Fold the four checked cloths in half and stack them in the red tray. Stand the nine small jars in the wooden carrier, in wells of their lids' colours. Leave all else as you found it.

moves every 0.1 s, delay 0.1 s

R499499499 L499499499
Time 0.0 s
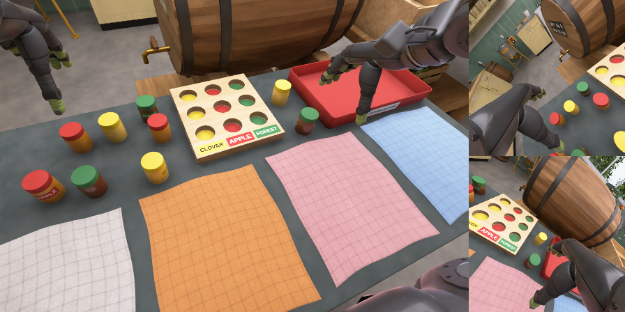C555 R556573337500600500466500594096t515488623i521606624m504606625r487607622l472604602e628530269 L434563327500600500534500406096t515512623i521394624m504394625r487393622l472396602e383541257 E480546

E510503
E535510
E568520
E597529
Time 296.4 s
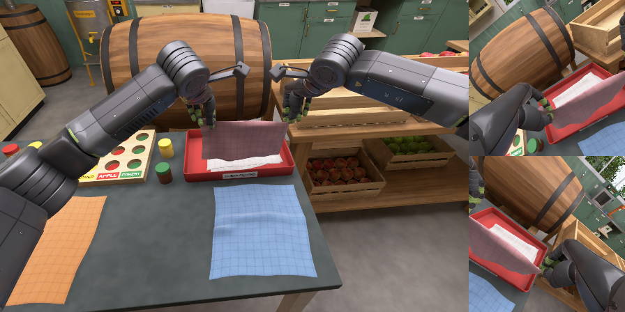C544 R537592380497600499486500599000t514544622i523551626m505546625r487547622l472549609e601549302 L484592375511599501509500400015t515459624i520445624m503413627r487448620l472438609e421572306 E497542

Lm501511499
Lm501510500
Lm501509499
Lm500509499
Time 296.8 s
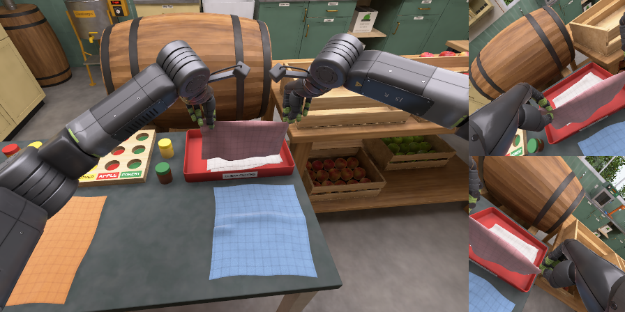C544 R537592380497600499486500599000t514544622i523551626m505546625r487547622l472549609e601549302 L484592375511599501509500400008t515459624i520445624m504427626r487448620l472438609e421572306 E497542

Lm500507499
hold
hold
hold
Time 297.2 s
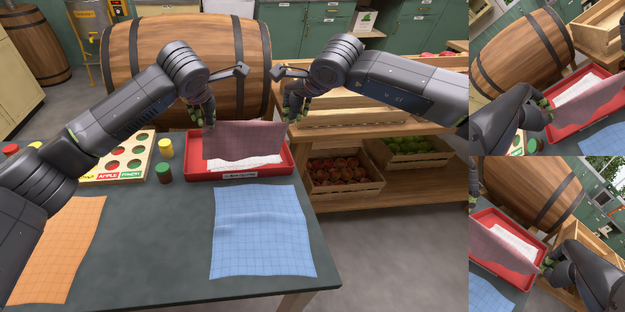C544 R537592380497600499486500599000t514544622i523551626m505546625r487547622l472549609e601549302 L484592375511599501509500400006t515459624i520446624m504431626r488448620l472438609e421572306 E497542

hold
hold
R499499502 L499500501
R499500504 L499502504
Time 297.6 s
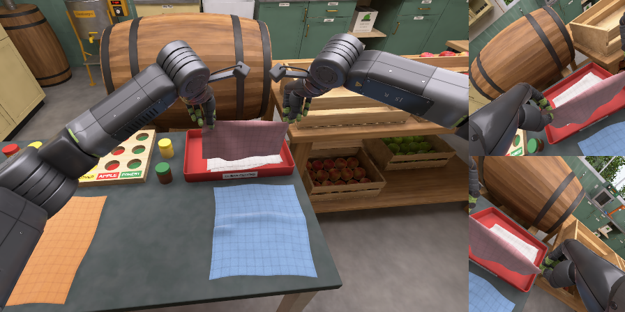C544 R537592380497600499486500599000t514544622i523551626m505546625r487547622l472549609e601549302 L484592375511599501509500400006t515459624i520446624m504431626r488449620l472438609e421572306 E497542

R499500506 L499503506
R499500507 L498503507
R499499506 L498503506
R499499504 L498502505
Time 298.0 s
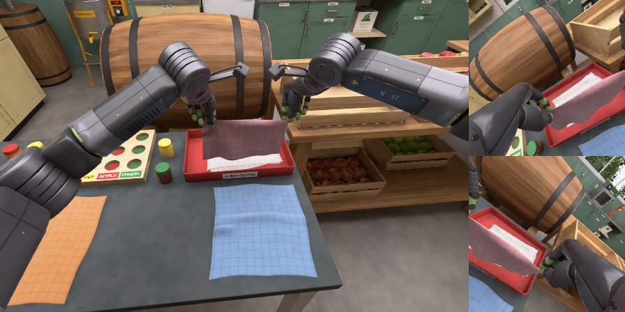C544 R537593382497600499486500599000t514544622i523551626m505546625r487547622l472549609e599549303 L484594377511599501509500400006t515459624i520446624m504431626r488449620l472438609e422572306 E497542

R499499502
L499499500
hold
hold
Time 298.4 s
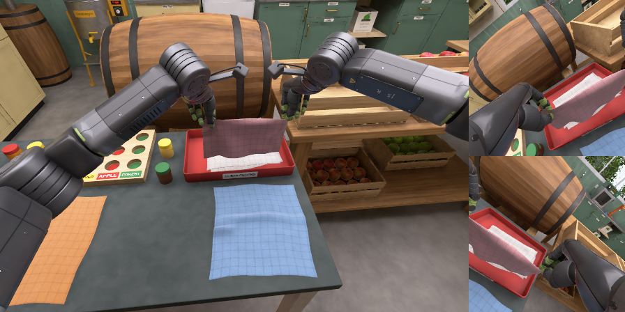C544 R537593384497600499486500599000t514544622i523551626m505546625r487547622l472549609e598549304 L484595379511599501509500400006t515459624i520446624m504431626r488449620l472438609e422573306 E497542

hold
hold
hold
R500500499 L499500499
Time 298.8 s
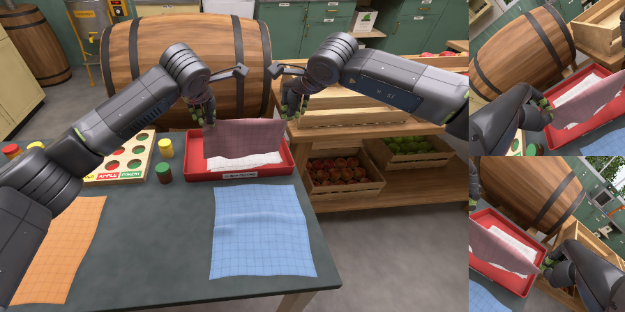C544 R537593384497600499486500599000t514544622i523551626m505546625r487547622l472549609e598549304 L484595379511599501509500400006t515459624i520446624m504431626r488449620l472438609e422573306 E497542

R500506499e500510502 L499506499e505516500
R500515499e500523503 L499515499e511535501
R500524499e501532505 L500524499e514548501
R500526500e502535505 L500526500e515549501
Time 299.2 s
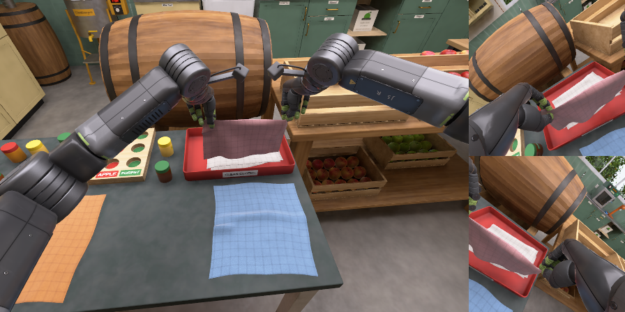C545 R537594383497600499486500599000t514544622i523551626m505546625r487547622l472549609e599553304 L484595378511599501509500400006t515459624i520446624m504431626r488449620l472438609e426581306 E497542

R500523499e502533505 L499524499e514546501
R499517498e502530505 L499518498500500500500e514541502
R499508498e501522504 L499508498e515531503
R499500498e500511503 L499500498e512517501
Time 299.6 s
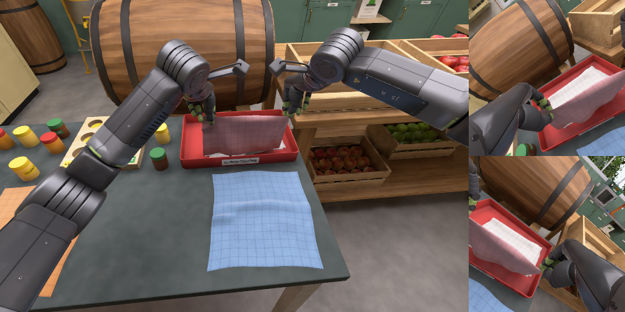C547 R537594379497600499486500599000t514544622i523551626m505546625r487547622l472549609e600554301 L484595374511599501509500400006t515459624i520446624m504431626r488449620l472438609e430585302 E497542

Le507506500
hold
R499500499
hold
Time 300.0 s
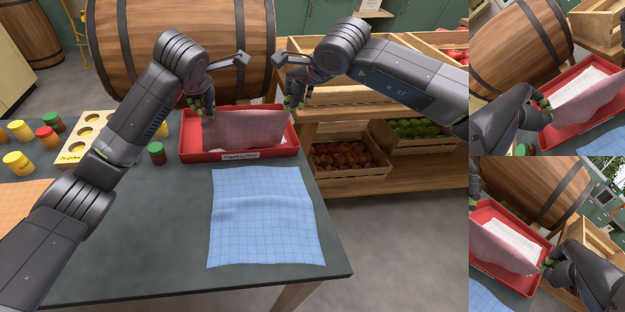C547 R537591378497600499486500599000t514544622i523551626m505546625r487547622l472549609e600554301 L485593372511599501509500400006t515459624i520446624m504431626r488449620l472438609e433587301 E497542

hold
hold
hold
hold
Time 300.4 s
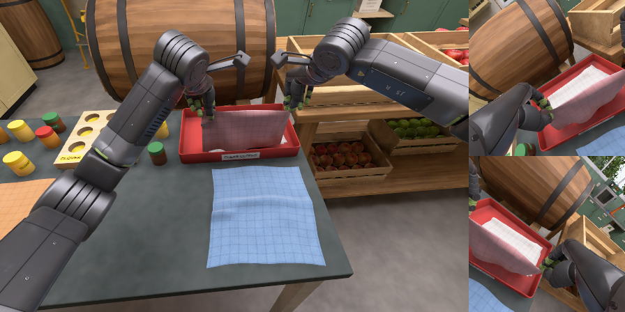C547 R537591378497600499486500599000t514544622i523551626m505546625r487547622l472549609e600554300 L485593372511599501509500400006t515459624i520446624m504431626r488449620l472438609e433587301 E497542

hold
hold
hold
hold
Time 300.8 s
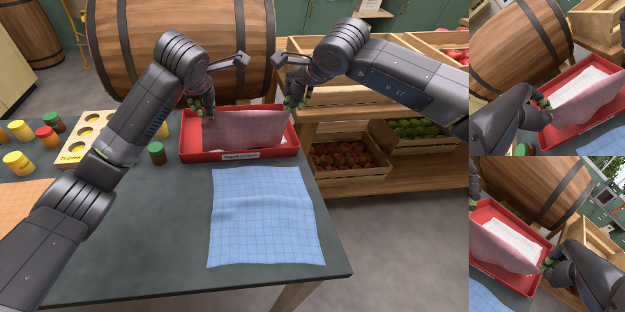C547 R537591378497600499486500599000t514544622i523551626m505546625r487547622l472549609e600554300 L485593372511599501509500400006t515459624i520446624m504431626r488449620l472438609e433587301 E497542

hold
hold
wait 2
R499500499 L499500499
R499502500 L498502500e494497500
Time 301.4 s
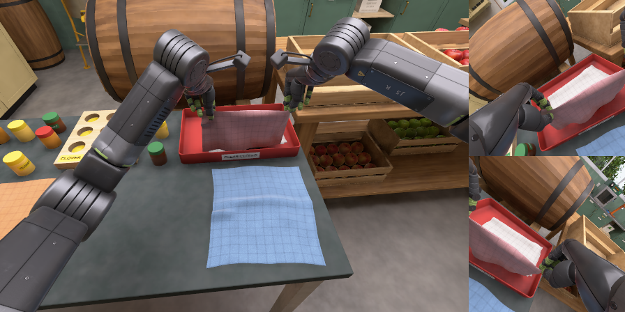C547 R537591378497600499486500599000t514544622i523551626m505546625r487547622l472549609e600554300 L485593372511599501509500400006t515459624i520446624m504431626r488449620l472438609e433587301 E497542

R499504501500499499500 L498504500e492496500
R498505502 L497505501e492496500
R498506504 L497506503
R498507505 L497507505
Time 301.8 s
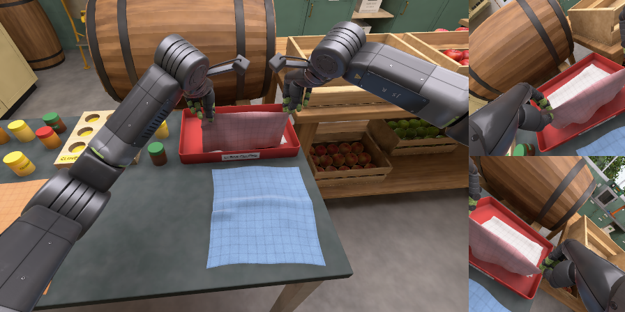C547 R537593379498600499485500599000t514544622i523551626m505546625r487547622l472549609e599555301 L484595373511599501509500400006t515459624i520446624m504431626r488449620l472438609e431586301 E497542

R499507507 L498506506500501500500
R500506508 L498506507
R500505508 L499505508
R499505508 L498505508
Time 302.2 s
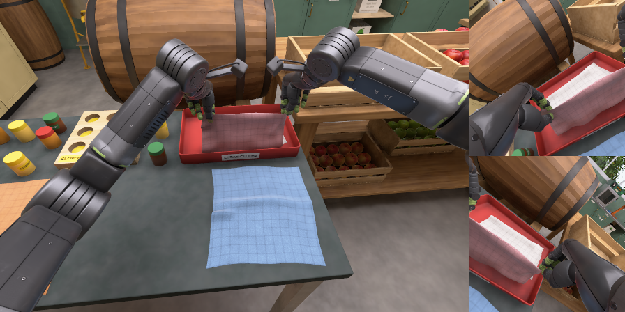C547 R536596382498600499486501599000t514544622i523551626m505546625r487547622l472549609e597556302 L484598376511599500508499400006t515459624i520446624m504431626r488449620l472438609e431586301 E497542

R499505508501500500500 L498505508
R499505508 L498505508
R500506508 L499505508
R499506508 L499505508
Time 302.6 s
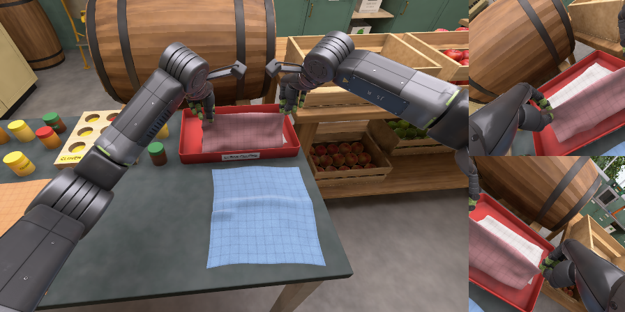C547 R536599386497600500485500599000t514544622i523551626m505546625r487547622l472549609e595557303 L483601380511599500508499400006t515459624i520446624m504431626r488449620l472438609e432586301 E497542

R499505508 L499505508
R499505508 L498505508501500500500
R499505508 L498505508
R500506508 L498505508
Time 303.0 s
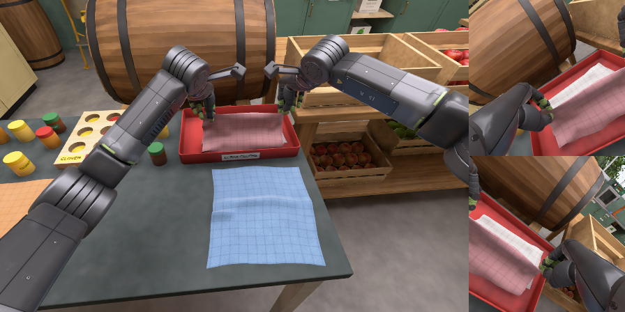C547 R536602389498600499485500599000t514544622i523551626m505546625r487547622l472549609e592558305 L483603384510599501508500400006t515459624i520446624m504431626r488449620l472438609e434586302 E497542

R500506508 L499506507
R499506507 L499506507
R499506507 L498507507
R499507507 L498506507
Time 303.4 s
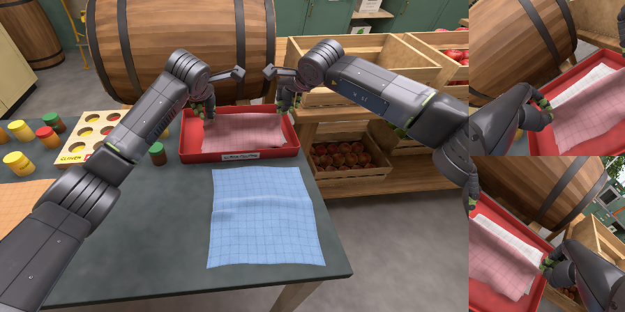C547 R536605393497600500486500599000t514544622i523551626m505546625r487547622l472549609e589560306 L483607388511599501508500400006t515459624i520446624m504431626r488449620l472438609e436585302 E497542

R499506506 L499506506
R500505505 L499505505
R500503504 L499504504
R499503504 L498503503
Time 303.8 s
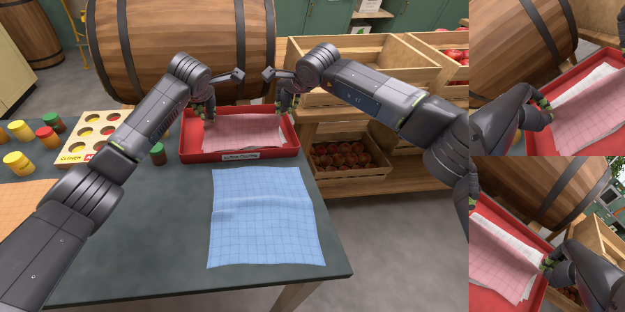C547 R536608396497600499486500599000t514544622i523551626m505546625r487547622l472549609e587561307 L483609390510599501508500400006t515459624i520446624m504431626r488449620l472438609e437585302 E497542

R499502503 L498501502
L499501501
R500500500
hold
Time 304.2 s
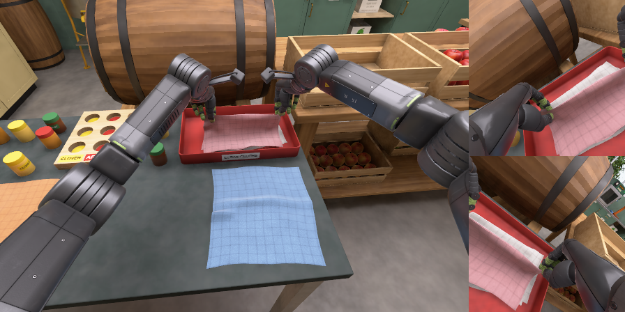C547 R536609397497600500485500599000t514544622i523551626m505546625r487547622l472549609e586561308 L483610391510599501508500400006t515459624i520446624m504431626r488449620l472438609e438584302 E497542

hold
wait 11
L499499500
R500499501 L499499501
R499499503 L499499503
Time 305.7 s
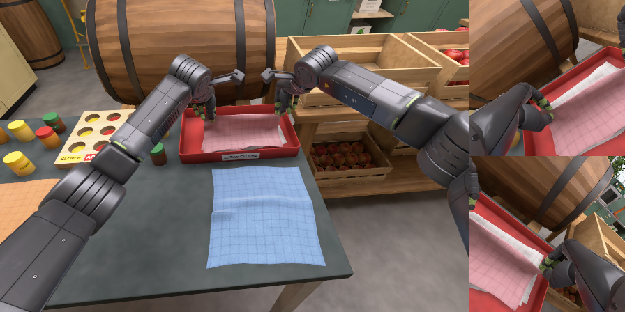C547 R536609397497600500486500599000t514544622i523551626m505546625r487547622l472549609e585562308 L483610391510599501508500400006t515459624i520446624m504431626r488449620l472438609e438584302 E497542

R499499504 L498500504
R499500505 L498501506
R499500506 L498500507
R499501507 L498500507
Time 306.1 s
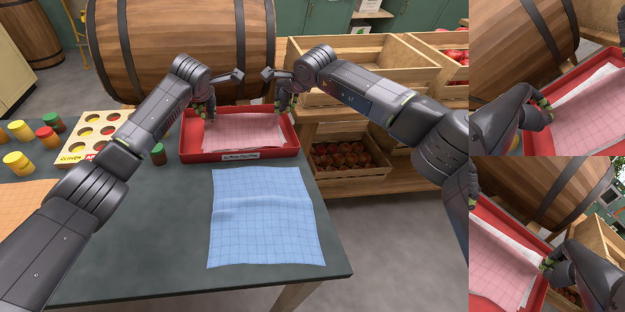C547 R536610400497600500486500599000t514544622i523551626m505546625r487547622l472549609e582562309 L483611394511599501508500400006t515459624i520446624m504431626r488449620l472438609e440583303 E497542

R500501507 L498501507
R500501506 L499501506
R499500505 L499500506
R499499504 L499500504
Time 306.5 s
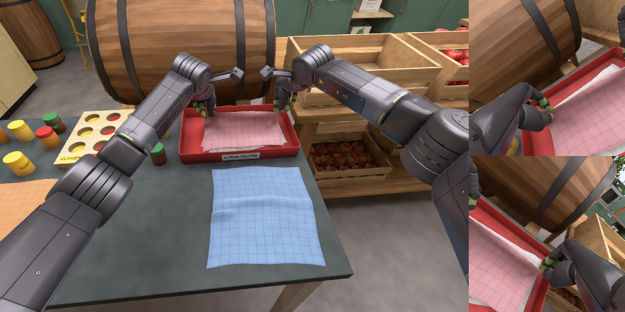C547 R536610403497600499486500599000t514544622i523551626m505546625r487547622l472549609e579562310 L483612397510599501508500400006t515459624i520446624m504431626r488449620l472438609e442580304 E497542

R499499503 L499500503
R500499502 L499499502
R500499501 L499499501
R500499500
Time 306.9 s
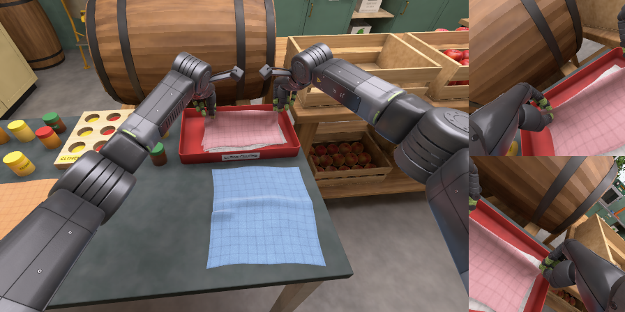C547 R536611404497600500485500599000t514544622i523551626m505546625r487547622l472549609e577562310 L483612399510599501508500400006t515459624i520446624m504431626r488449620l472438609e443579304 E497542

hold
hold
R500500500 L498499500
R500501501 L498501501
R499503502 L499502502
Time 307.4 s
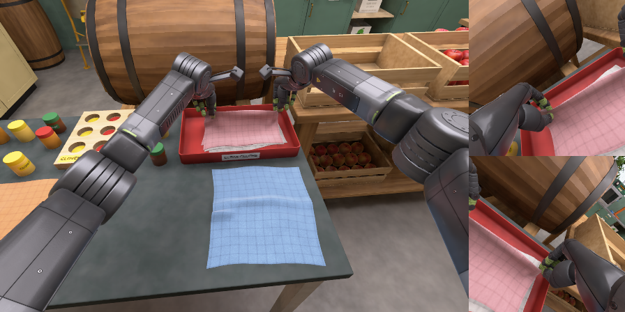C547 R536611405497600500485500599000t514544622i523551626m505546625r487547622l472549609e576562311 L483613399511599501508500400006t515459624i520446624m504431626r488449620l472438609e444579305 E497542

R499505502 L499504502
R499507503 L499506503
R500508503 L499507504e505492502
R500508504 L499507505e505490503
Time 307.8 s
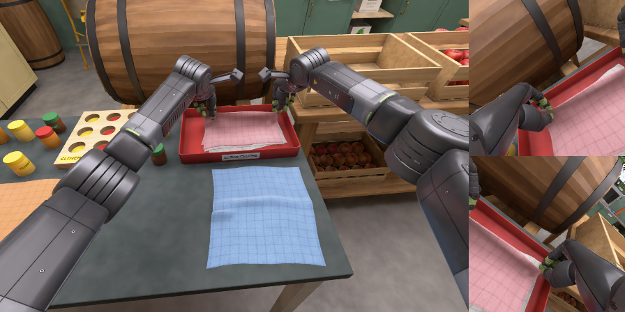C547 R535614407497600499486500599000t514544622i523551626m505546625r487547622l472549609e574563311 L483615401511599501508500400006t515459624i520446624m504431626r488449620l472438609e445578305 E497542

R500508504 L498507505e506491502
R500510503 L499509504e508493502
R499509502 L499508503e508493501
R499509501 L498508502e509494502
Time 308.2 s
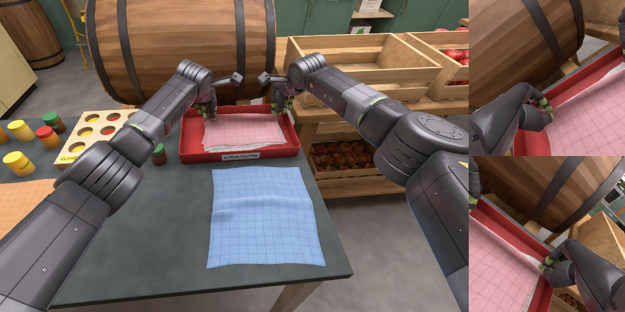C547 R535618408497600500485500599000t514544622i523551626m505546625r487547622l472549609e571565311 L483619403510599501508500400006t515459624i520446624m504431626r488449620l472438609e447575305 E497542

R500507501 L499506502e509493501
R501507501 L499505502e509493501
R501507501 L499504501m500504499e508494502
R501507500 L499504501i500509496m500506499e507495501
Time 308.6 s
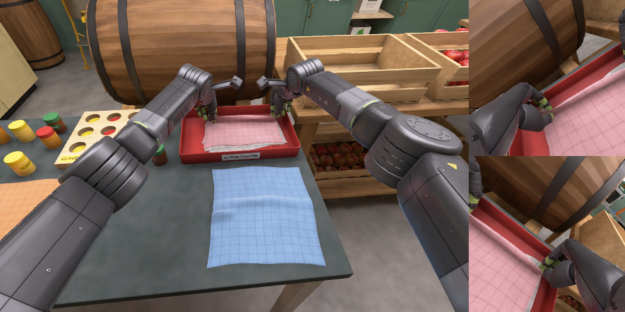C547 R535620410498600500485500599000t513544622i523551626m505546625r488546621l471549609e568566312 L483621405511599501508500400005t515459624i520446624m504433626r488449619l472438609e450573306 E497542

R501506500 L499505501m500507498e506495501
Lm500508498r500498501
Lm500503499
L498501498499500500500m501499500
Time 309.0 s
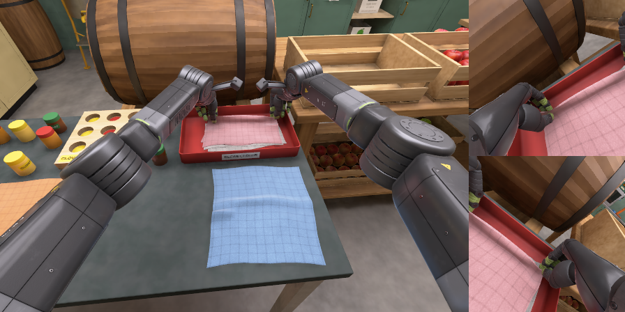C547 R535622410498600500485500599000t513544622i523551626m505546625r488546621l471549609e566567313 L483622406510599502508501400002t516460624i521446624m504439625r488450619l472438609e451571307 E497542

Lm501495500
Lm501492500
Lm500492500
Lm499490501
Lm498491503
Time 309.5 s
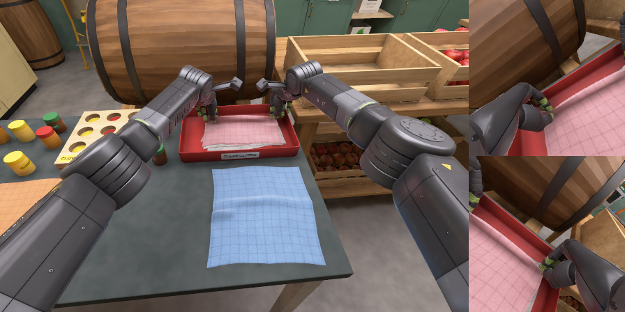C547 R535622410498600500485500599000t513544622i523551626m505546625r488546621l471549609e566567312 L483622406510599502508501400004t516459624i521446624m505436624r488448620l472438609e451571307 E497542

L499500498m497494503
Lm497499502
Lm498504501
Lm500507500
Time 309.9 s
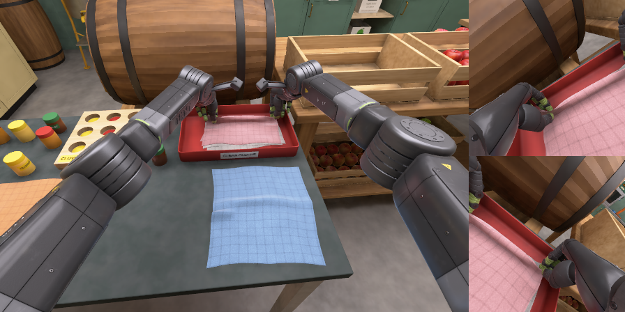C547 R535622410498600500485500599000t513544622i523551626m505546625r488546621l471549609e566567312 L483622406510599501508501400006t516459624i521446624m502431627r488448620l472438609e451571306 E497542

R501500498
hold
hold
hold
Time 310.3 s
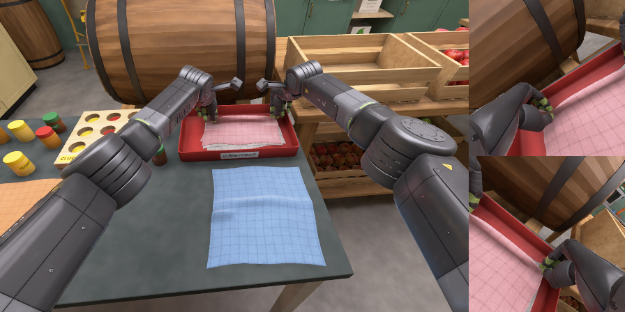C547 R535622410498600500485500599000t513544622i523551626m505546625r488546621l471549609e566567312 L483623405510599501508500400003t516459624i521446624m502437627r488448620l472438609e451571306 E497542

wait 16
R501499497t505522489i496481491m500494496r500502500 L499498497t499511501i500490502m502501498r500490501l500497500
R501499495t503509496i498493496m499504500r499509502l500505501 L499498495t499515501i499486502m502499498r500491501l500495500
R501498494t502492501i499508499m500512500r499514501l501513501 L499498494t499517500i499485502m502498498r500489501
R501498494t502485502i499513500m500515501r500514501l501514501 L500497494t500506500i500494501r500491501e491501500
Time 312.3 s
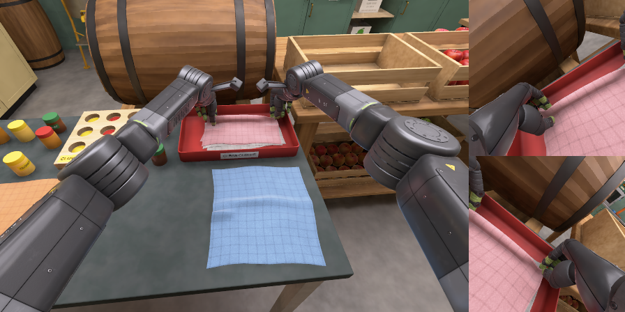C547 R535622409498600500485500599000t513544622i523552626m504549625r487550622l471552609e568567312 L482623405510599501508500400019t515470625i521436625m504436625r488440621l472434609e450572306 E497542

R501497495t503482503i498514500m500510501r500510500l502513500 L500497495t500499500i500501500r500492501
R500497496t501489502i499508500m500508501r501507499l502509499 L500497495r500494501
R499497497t500497501m500504500r500508499l502506499 L500497496
R499496498i500499500r500509499l502505499 Li500501500r500499500
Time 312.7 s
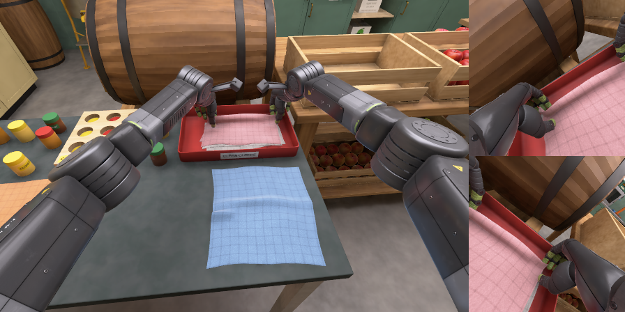C547 R536622408498600500486500599022t515528625i521566625m504564626r488564621l472568609e571567311 L483622403510599501508500400022t515472625i521434626m505435624r488431622l472433609e446573306 E497542

R499495498 L499496499m499500501r500503500
R499494498 L499495499r500504500
R498493498l502500500 L499493498
R498491498r500500501 L500492498
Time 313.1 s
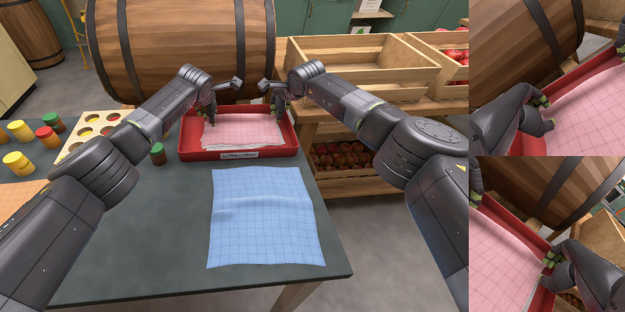C547 R536621408498600500486500599021t515529625i521565626m504565625r488570621l472571609e571566311 L482621403510599501508500400022t515471625i521435626m504435625r488434622l472433609e445573306 E497542

R498489498 L499489498
R499488498r500496501l503498500 L499488498
R499488498r500495500l501497500 L499488498
R500488499l499497500 L499488498
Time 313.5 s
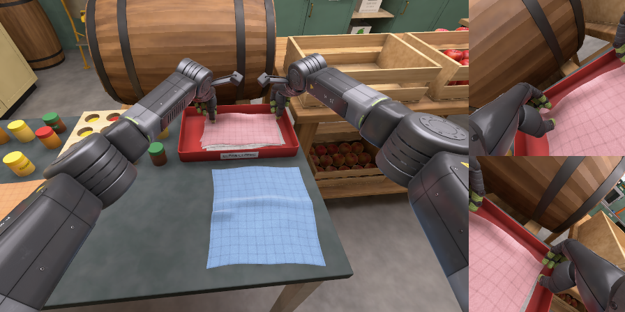C547 R535617408497600500486500599021t515529625i521565626m504565625r488568622l475569609e572565311 L483617403510599501508500400022t515471625i521435626m504435625r488434622l472433609e445572306 E497542

R500488499 L499489498
R500490499 L499490498
R499493498l499500500 L499493498
hold
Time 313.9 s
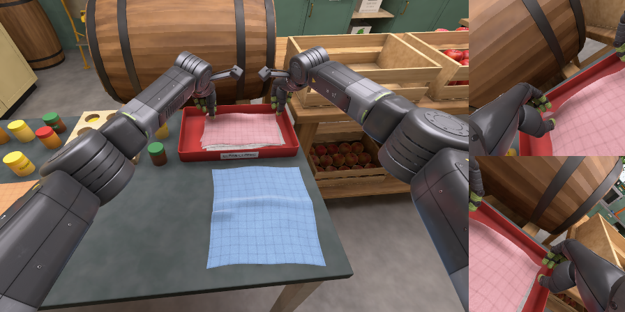C547 R536613408498600500485500599021t515529625i521565626m504565625r488565622l473567609e572563312 L483614403510599501508500400022t515471625i521435626m504435625r488434622l472433609e444570307 E497542

hold
hold
hold
hold
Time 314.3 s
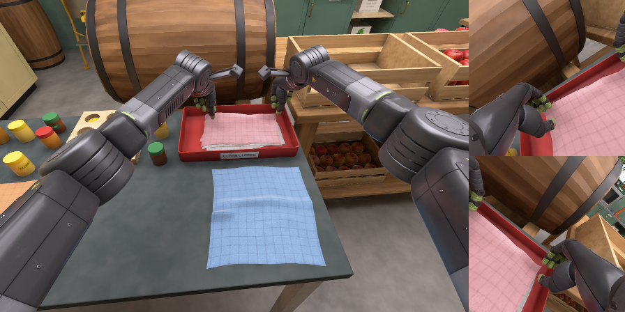C547 R535613408498600500485500599021t515529625i521565626m504565625r488565622l472567609e572563311 L482613403510599501508500400022t515471625i521435626m504435625r488434622l472433609e444570307 E497542

R499499497 L499498498
hold
hold
L499499498
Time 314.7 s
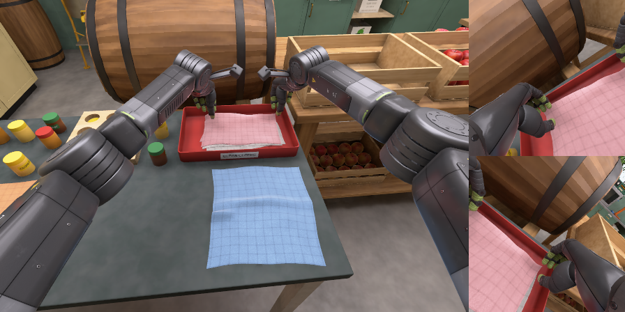C547 R535613408498600500485500599021t515529625i521565626m504565625r488565622l472567609e572563311 L482613403510599501508500400022t515471625i521435626m504435625r488434622l472433609e444570307 E497542

hold
R499498498
R499495496t500496500i500504500m500505500r500505500l500505500 L499496496t500505500i500495500m500495500r500495500l501495500
R498490493t500495500i500506500m500506500r500506500l500506500 L498490493l501494500
R498484488i500505500 L496484487
R496478482 L495478482500501501500l500498500
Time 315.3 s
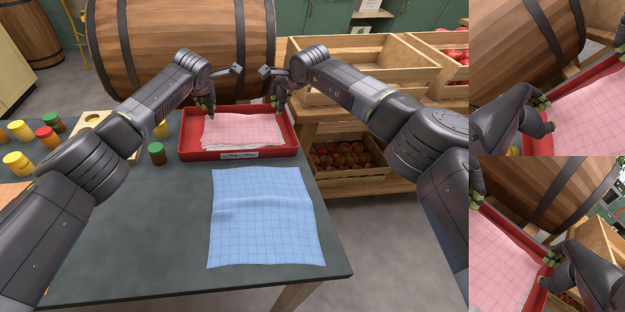C547 R535611406498600500486500599029t515525625i521569626m504569625r488570622l472572609e574562311 L482611402510599501508500400030t515475625i521431626m504430625r488430622l473428609e442570307 E497542

R494476472 L493477473
R491478462 L491478464500501502500e463504494
R490484455 L488484456499501502500
R489490451499501500500 L488490453499501502500
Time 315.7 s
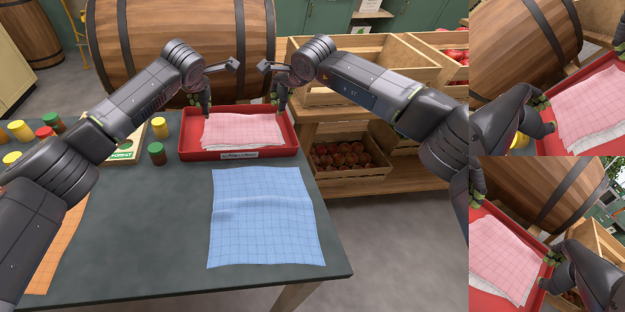C547 R532603394498600500486499599032t515524625i521571626m504571625r488571622l472573609e584559308 L479602390508600502507501400031t515476624i521430626m504430625r488430622l473427609e430572305 E497542

R488495450 L488495452499501501500
R488498449499501500500 L488498451499501501500
R488498450 L487498451499502502500
R488498450499501500500 L488498451e471505485
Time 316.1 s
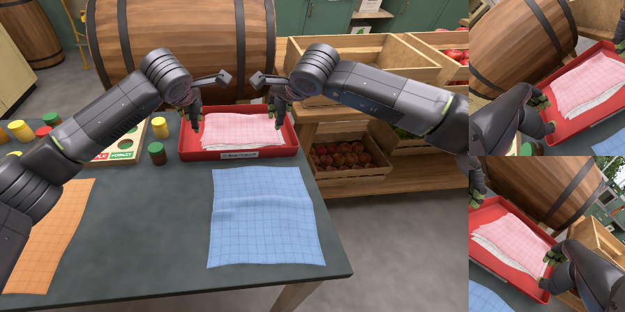C547 R528601375498600501487499599032t515524625i521571626m504571625r488571622l472573609e595557303 L474601371506600502506501400031t515476625i521430626m504430625r488430622l473427609e415577300 E497542

R489499449499501500500 L489500450
R490501449499501500500 L490501449499501501500
R492503449499501500500 L492503449498502501500
R494505449499501500500 L495504450499502501500
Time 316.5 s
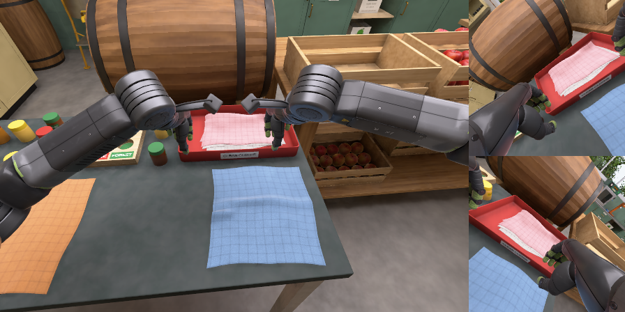C547 R524601355497600501488499599032t515524625i521571626m504571625r488571622l472573609e601557300 L470601352504600502504501400031t515476624i521430626m504430625r488430622l473427609e403580293 E497542

R496506452 L497506453499502501500
R497507457 L498507458
R498506464499501500500 L498506465499501501500e490503491
R498505470 L499505470e492501493
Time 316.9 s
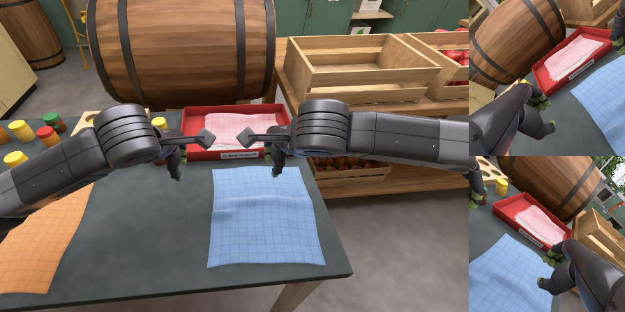C547 R522603337497600501489499599032t515524625i521571626m504571625r488571622l472573609e604559298 L468603334503600501502501400031t515476625i521430626m504430625r488430622l473427609e397583288 E497542

R499504476 L499504476499501500500
R499502482 L500503482499501500500
R500501488 L500502489
L500500494
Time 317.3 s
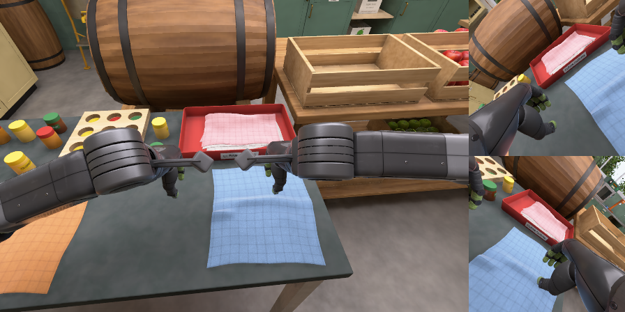C547 R522605328497600500490500600032t515524625i521571626m504571625r488571622l472573609e605560297 L468605325503600501501501400031t515476625i521430626m504430625r488430622l473427609e394584285 E497542

hold
hold
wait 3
L501499500
hold
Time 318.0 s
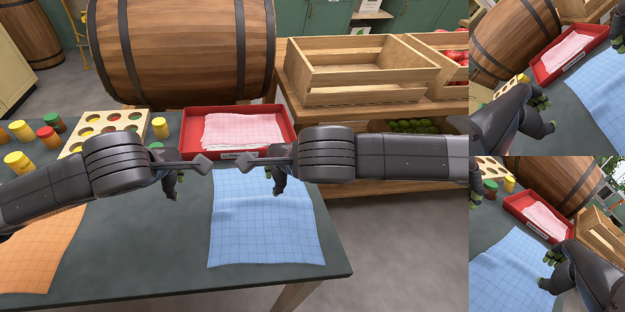C547 R522605328497600500490500600032t515524625i521571626m504571625r488571622l472573609e605560297 L468606325503600500501500400031t515476625i521430626m504430625r488430622l473427609e394585285 E497542

hold
hold
hold
B500504500
B499512500
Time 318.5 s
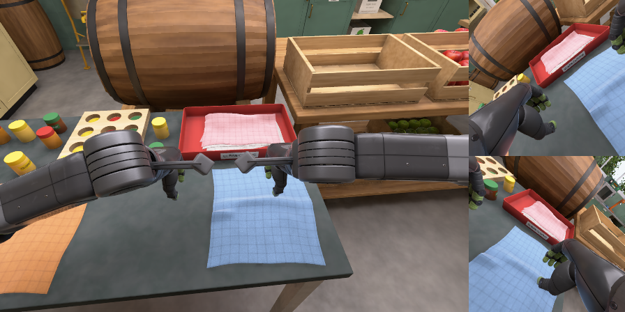C547 R522605328497600500490500600032t515524625i521571626m504571625r488571622l472573609e605560297 L468606325503600500501500400031t515476624i521430626m504430625r488430622l473427609e394585285 E497542

B498520501
B498528501
B498536501
B497543501
